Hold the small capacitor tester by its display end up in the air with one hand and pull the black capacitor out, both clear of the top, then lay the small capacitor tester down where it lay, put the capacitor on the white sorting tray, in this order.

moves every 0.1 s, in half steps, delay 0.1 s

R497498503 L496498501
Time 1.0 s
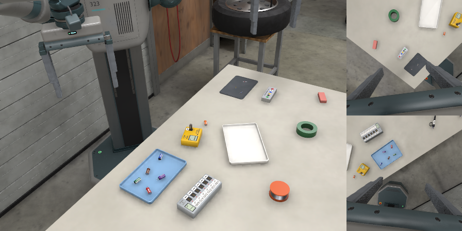C537 R438611430500600500403500476128e366558472 L574616515500600500403500475128e578546601

R514510508500504500500 L485500495496508501500
R541528517502510499500 L470506482489520506500
R570550527506516500500 L455512472482532509500
R593564536506520500460 L449516466481536512460
R603572540508522499460 L444516465479538512460
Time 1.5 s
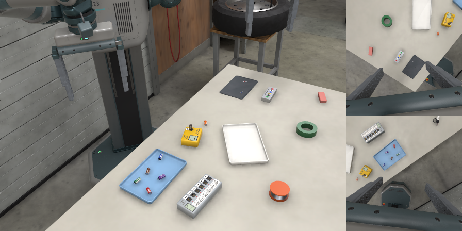C537 R448618433500600503401500483098e374562471 L568618511495600493401495491099e580550601

R608576543508522499485 L442514466479538512460
R605576541508524499500e596538498 L440512467479540512460
R608576543508524499500 L442512466479538512460
R608574543506524498500 L443512468479538512465
R608574543506522498500 L443514468479538512500
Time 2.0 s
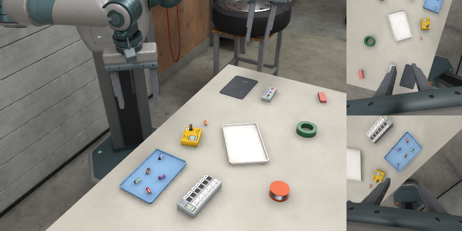C537 R472635442500600509400500501083e394570470 L557621503483597481403487521020e583556600

R607574541506522498500 L443512468477538513500
R607576541507524497500 L441512469477538513500
R603582540508524499500 L443512468479538512500
R596590539508524499500 L443512468478538510500
R573594530506522498500 L443512468478538510500
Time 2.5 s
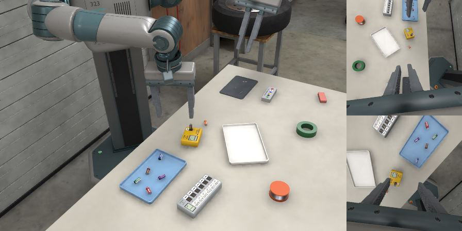C537 R496653450503599515402500518083e415583475 L545624496468591474415484550021e586562597

R544594520504520499500 L442512471479538512500
R519572510503514497500 L453508477483530511500
R504542505
L488498496
hold
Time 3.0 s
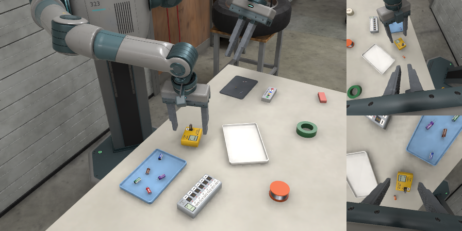C537 R502667453505598517404500528083e420592476 L537627491458586472427486566021e587565593

hold
hold
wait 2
R494496502 L494496502
hold
hold
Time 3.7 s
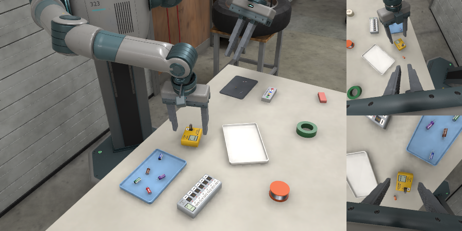C537 R501667453505598517404500528083e419592475 L537626491457586471427486566021e587565593

R497496503
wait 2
R496500501
R496520501
R496540501
R496556501
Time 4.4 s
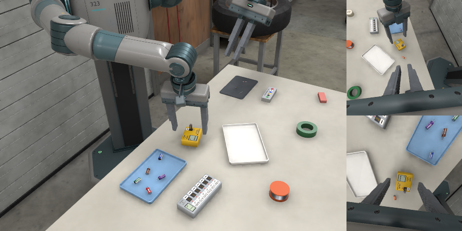C537 R501668453505598517404500528083e419594475 L537626491457586471427486566021e587565593

R496556501499502503500
R496546501
R496530501
R496516501
hold
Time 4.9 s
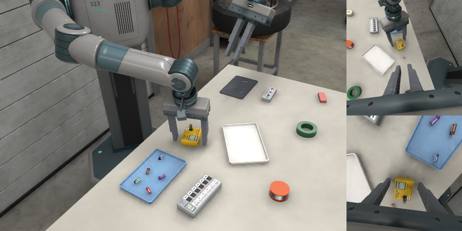C537 R501679453504599517404499528083e420599475 L537626491457586471427486566021e587565593

hold
R497498503500500500460
R499498503500500500460
R499498503500500500460
R498498501499500498490
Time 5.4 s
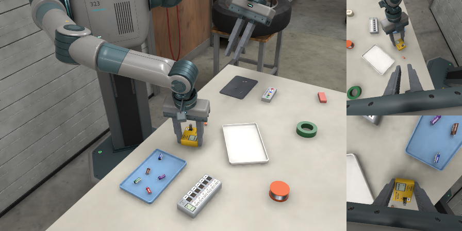C537 R501679453504599516404499528054e421599475 L537626491457586471427486566021e587565593

R496498501499500498490
R496498501499500498490
hold
hold
hold
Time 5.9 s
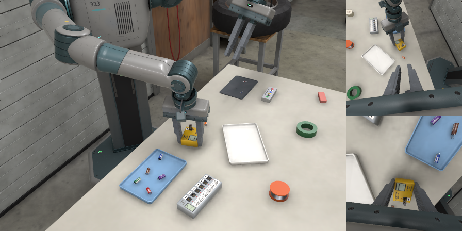C537 R501679453505599516404500528054e420599475 L537626491457586471427486566021e587565593

hold
R500474504500494494500 L485498495496508501500
R505452507501490485500e479476489 L474498486491516504500
R511436511501484474500e456470480 L464498479488522507500
R515436516502478465500e441478475 L463500480488524507500
R519442523504476460500 L463500480488524507500
R523444528503474458500 L463500480488524507500
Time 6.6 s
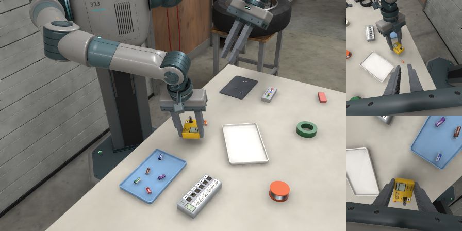C537 R503670454518597517403515518054e409594471 L531627488451582472436488576021e587566588

R525446533503474458500 L463502480486524508500
R528446534503474458500 L463504480486524508500
R528448534503474458500 L463506482486524508500
R529450536503474458500 L463506482486524508500
R527450537503474458500 L463510486488524507500
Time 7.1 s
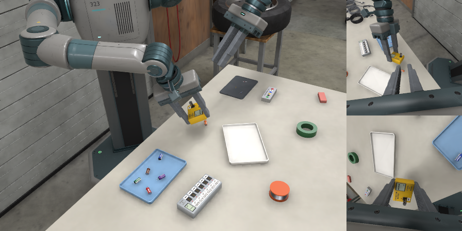C537 R510659461542587526410544500054e398598467 L524628483442577474452493587021e587569582

R527448539503474458500 L463512488488524507500
R526450540502474461500 L467516491488522507500
R525452538503476463500 L470518494488522507500
R516466526501484474500 L480512497
R508480514 L489506500494508502500
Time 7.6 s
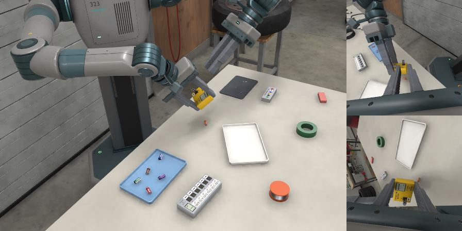C537 R516648469560571537428568486054e393606465 L517631480434572478468499595021e587572576

L494500500
hold
hold
hold
L482512498
L467526493501498502500
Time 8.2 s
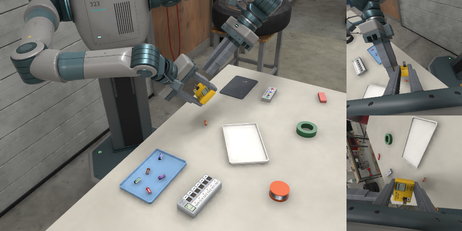C537 R517647470561569538430570485054e393607465 L516632480433571478470500595021e587573575

L458536490
L457538488
L462534489
L467528491
L474520495
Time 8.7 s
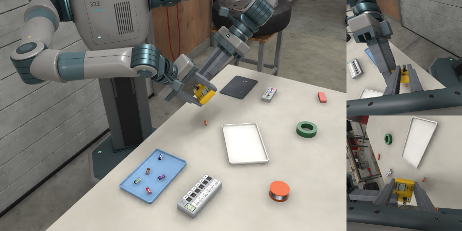C537 R516647470561569538430570485054e393607465 L508640478432570478469500595021e585574569

L482512498
L489506500
hold
hold
L496498501501500502480
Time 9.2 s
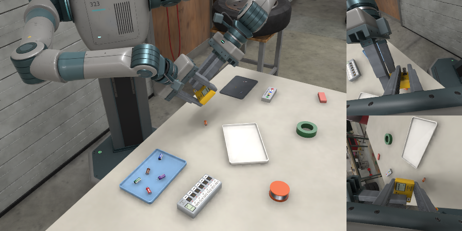C537 R517647470561569538430570485054e393607465 L506642477432570478469500595021e585574567

hold
hold
hold
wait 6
L494494502
L492490501
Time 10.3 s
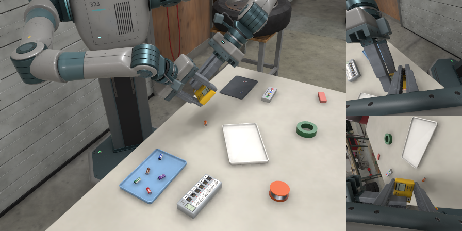C537 R516647470561569538430570485054e393607465 L506642477432570478469499595009e585574567

L485484499
L480478497
L477474496
L478476498
L484484497
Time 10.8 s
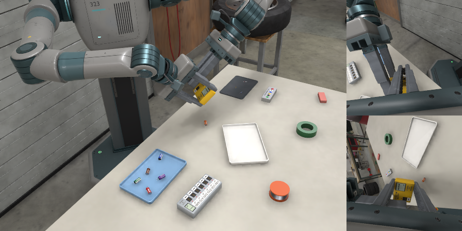C537 R516647470561569538430570485054e393607465 L502639476432570478469499595009e584572566

hold
hold
hold
R488512490500508511500 L522478509502498493500
R480526480500514522500 L547462512505496485500
R472536472499520530500 L577470505510494475500
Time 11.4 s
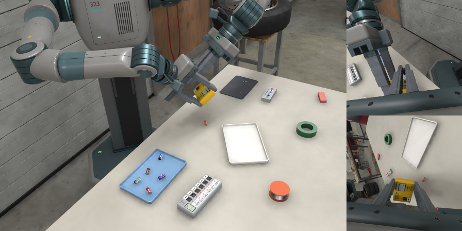C537 R516649469560571537428568486054e393605465 L503636476433571478469499595009e583569568

R472538470498522535500 L593496493513494467500
R471540468497524537500 L598532476517492461500
R471538468499524537500 L593560463518492457500
R472538470499524537500 L584578457518490457500
R470538471496524536500e545470513 L580586457515490456500
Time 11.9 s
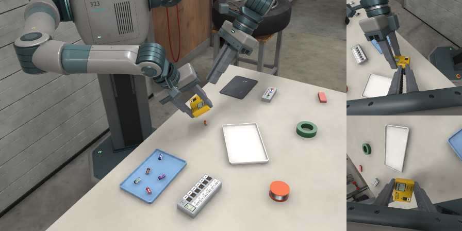C537 R510657462545585527412547499054e398598467 L523640472453587484463497593009e578561561

R471540475496522536500e553472516 L575590461515490456500
R471540475496522536500e554482518 L572594464515490456500
R472540476499522537500 L570596469515490456500
R474540476499524537500 L565598475516492458500
R476542481497524537500 L555590481516492462500
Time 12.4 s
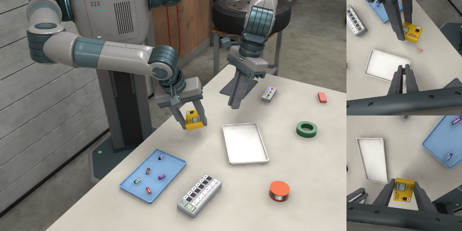C537 R505667456524595521403521515054e409594470 L539660464483598493456498590009e567559543

R478544487496522536500 L543578488511494468500e458528428
R484542491497518527500 L526550495507496478500
R488540496498512518500
R492534501 L503504501
R494526502
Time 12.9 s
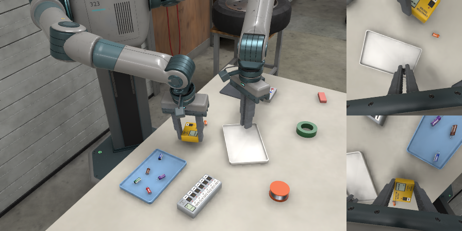C537 R502676453506598517404501528054e419597475 L547673462500600500453500588009e562562535

R496514501
hold
hold
R499500503498500501500
hold
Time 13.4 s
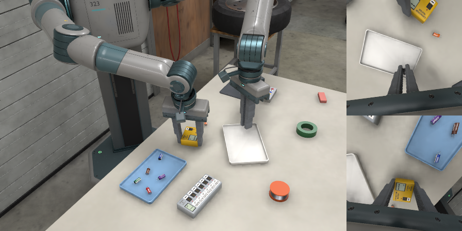C537 R501679453506598517404500529054e420598475 L547673462501600500453500588009e562562535

R499500503500500500500
hold
hold
hold
R499500503499500498530
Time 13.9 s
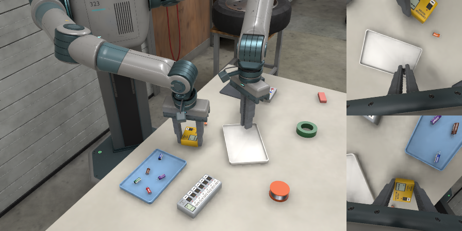C537 R501679453505598517404500529054e420598475 L547673462501600500453500588009e562562535

hold
hold
hold
R496478501 L497504503
R494446502 L497514503
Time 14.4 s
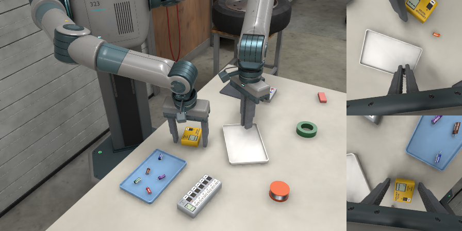C537 R501679453505598517404500529084e420598475 L547673462501600500453500588009e562562535

R485416493 L497526503
R466402479 L496528501
R443408462 L496526501499500503500
R425426447 L498520501
R429450452 L498512501
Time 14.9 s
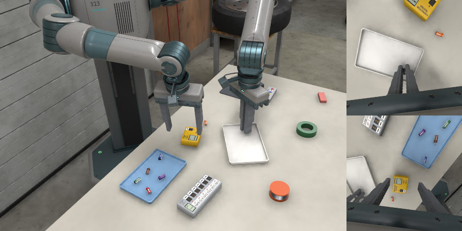C537 R494661447506599516404501529084e412588472 L547679462500600500453500588009e562566533

R455472470
R479488491
hold
hold
hold
